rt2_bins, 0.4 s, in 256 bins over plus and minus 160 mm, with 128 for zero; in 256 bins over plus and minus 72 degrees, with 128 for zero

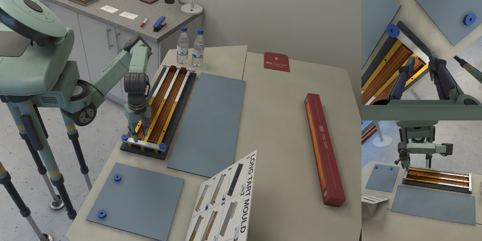R 492 -135 105, 1 0 -100, -88 -48 -1, 33. Base. Camera 598 -910 933, 5 72 -69, 100 -1 5

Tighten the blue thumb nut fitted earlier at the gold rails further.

0 113 132 128 128 128 193 185 128 128 128
